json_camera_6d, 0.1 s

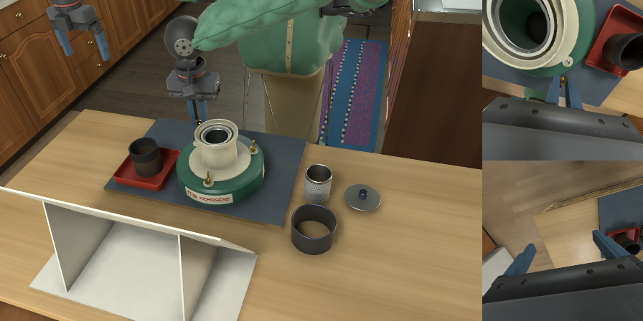R -411 -287 987, 6 73 68, 94 19 -29, 110. L -101 -101 907, 6 73 68, -98 -9 18, 12. Camera 663, -6 -73 -68
{"right": {"position": [-0.411, -0.287, 0.987], "rotation": [0.337, -0.660, 0.672, 0.939, 0.189, -0.286], "gripper": 0.110}, "left": {"position": [-0.101, -0.101, 0.907], "rotation": [-0.188, 0.681, -0.707, -0.980, -0.086, 0.178], "gripper": 0.012}}

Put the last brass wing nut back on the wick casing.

{"right": {"position": [-0.411, -0.287, 0.987], "rotation": [0.336, -0.660, 0.672, 0.940, 0.187, -0.287], "gripper": 0.110}, "left": {"position": [-0.106, -0.097, 0.898], "rotation": [0.236, 0.652, -0.720, -0.970, 0.207, -0.131], "gripper": 0.000}}
